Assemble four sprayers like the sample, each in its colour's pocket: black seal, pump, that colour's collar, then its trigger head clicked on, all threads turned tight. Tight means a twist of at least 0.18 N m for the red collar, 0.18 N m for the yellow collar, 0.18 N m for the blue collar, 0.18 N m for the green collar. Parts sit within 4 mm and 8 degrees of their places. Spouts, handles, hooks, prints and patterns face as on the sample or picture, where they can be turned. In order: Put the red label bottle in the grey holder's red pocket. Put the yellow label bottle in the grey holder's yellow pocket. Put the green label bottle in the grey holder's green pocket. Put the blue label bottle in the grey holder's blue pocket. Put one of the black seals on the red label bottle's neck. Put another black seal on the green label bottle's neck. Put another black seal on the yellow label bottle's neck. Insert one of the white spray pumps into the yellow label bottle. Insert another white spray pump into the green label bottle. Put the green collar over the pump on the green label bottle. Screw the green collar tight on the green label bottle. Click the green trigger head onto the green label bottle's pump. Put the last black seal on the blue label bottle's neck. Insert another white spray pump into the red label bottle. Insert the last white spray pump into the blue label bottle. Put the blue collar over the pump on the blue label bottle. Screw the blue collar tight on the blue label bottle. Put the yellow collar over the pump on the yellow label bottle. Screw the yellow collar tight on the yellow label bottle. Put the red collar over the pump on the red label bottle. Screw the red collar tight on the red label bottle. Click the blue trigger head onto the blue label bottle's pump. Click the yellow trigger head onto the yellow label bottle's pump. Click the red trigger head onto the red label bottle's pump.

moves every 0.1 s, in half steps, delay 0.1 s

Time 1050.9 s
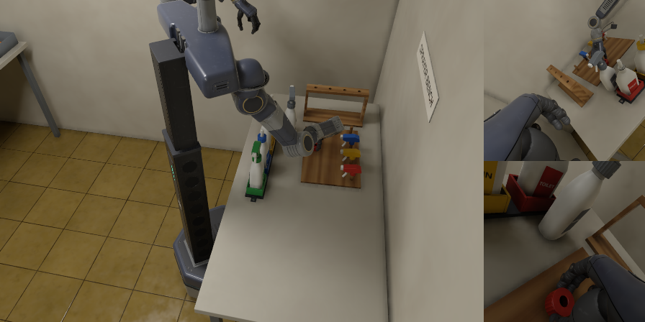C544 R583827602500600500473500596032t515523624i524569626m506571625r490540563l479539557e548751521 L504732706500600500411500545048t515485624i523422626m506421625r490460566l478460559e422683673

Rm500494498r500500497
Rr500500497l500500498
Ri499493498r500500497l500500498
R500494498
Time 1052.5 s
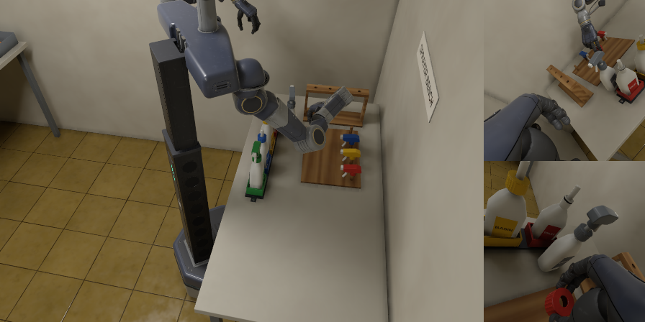C544 R579793604501600500440500580032t515523624i524569625m506570625r490542556l478542551e558743519 L504732706500600500411500545048t515485624i523422626m506421625r490460566l478460559e422683673

R461408517500472502500
R450412521500474500500
R442418526500476500500e520468529
R434430530500480500500e516470533
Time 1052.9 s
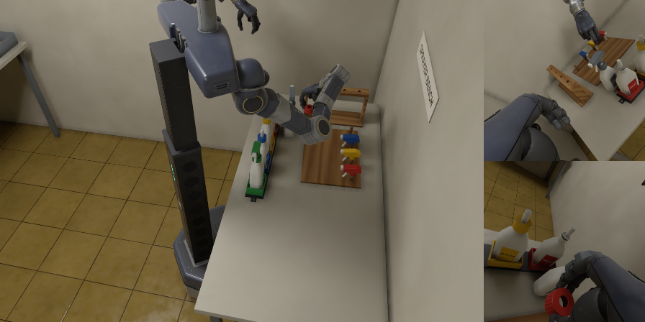C544 R571775608500600500426500568032t515523624i524569625m506570625r490542556l478542551e562737524 L504732706500600500411500545048t515485624i523422626m506421625r490460566l478460559e422683673

R426440533500482502500
R419454539500482502500
R417468546500484500500
R420490553502486500500
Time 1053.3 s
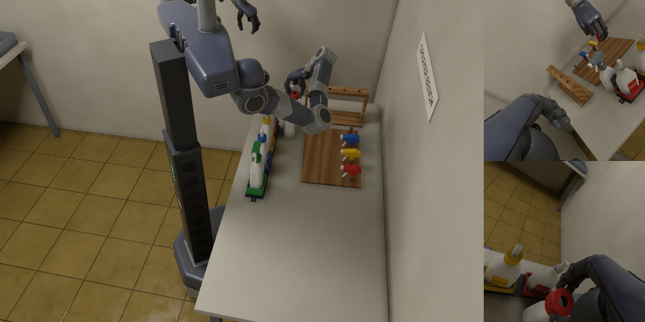C544 R553761617500600500416500555032t515523624i524569625m506570625r490542556l478542551e564732532 L504732706500600501411500545048t515485624i523422626m506421625r490460566l478460559e422682673

R426514555502490500500
R436528552
R447528544500498500500e481498541
R458524533e486496531
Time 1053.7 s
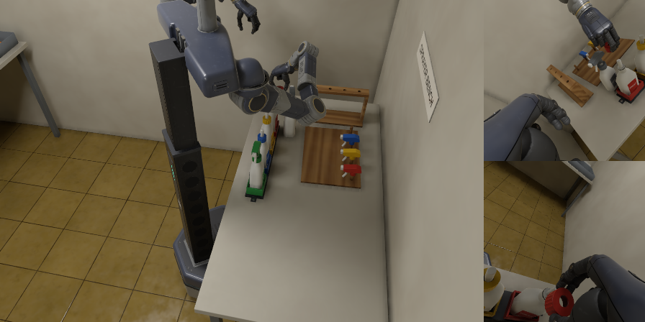C544 R537765629500600500413501549032t515523624i524569625m506570625r490542556l478542551e560731544 L504732707500600500411500545048t515485624i523422626m506421625r490460566l478460559e422682673

R468520524
R481514515
hold
hold
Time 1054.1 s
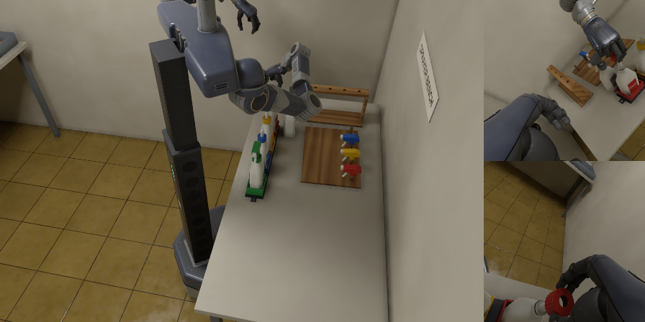C544 R531769634500600499413501549032t515523624i524569625m506570625r490542556l478542551e557731549 L504732706500600500411500545048t515485624i523422626m506421625r490460566l478460559e422682673

hold
hold
R496514498
R494528498498500500500
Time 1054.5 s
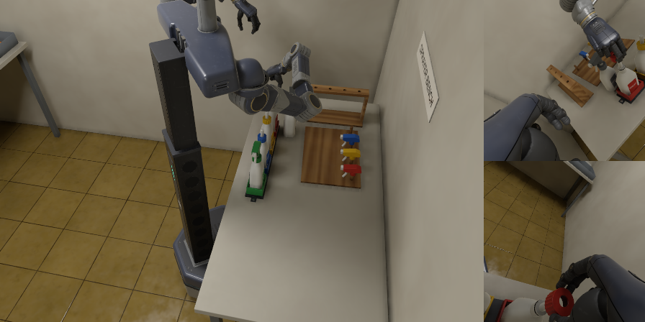C544 R532769634500600500413500549032t515523624i524569625m506570625r490542556l478542551e557731549 L504732706500600500411500545048t515485624i523422626m506421625r490460566l478460559e422682673

R494528498
R498518496
R500514496
R500512496
